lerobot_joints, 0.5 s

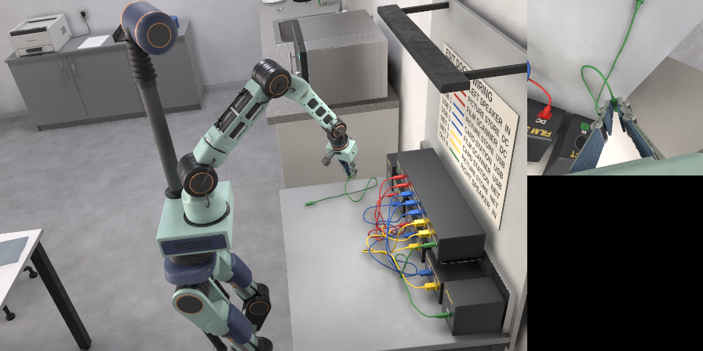R joints -19 45 12 100 3 16 -27, 539 324 84, 23 30 -93, -77 63 1, 11. Torso joints 397. Base. Camera 313 -1231 1160, -6 83 -55, 99 -2 -13
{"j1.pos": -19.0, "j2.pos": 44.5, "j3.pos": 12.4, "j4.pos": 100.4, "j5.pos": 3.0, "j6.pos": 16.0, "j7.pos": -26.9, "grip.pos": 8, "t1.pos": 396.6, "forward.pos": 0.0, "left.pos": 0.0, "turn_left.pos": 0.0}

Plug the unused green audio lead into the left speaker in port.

{"j1.pos": -46.4, "j2.pos": 49.7, "j3.pos": -18.2, "j4.pos": 91.4, "j5.pos": 14.0, "j6.pos": 20.1, "j7.pos": 12.8, "grip.pos": 0, "t1.pos": 396.6, "forward.pos": 0.0, "left.pos": 0.0, "turn_left.pos": 0.0}
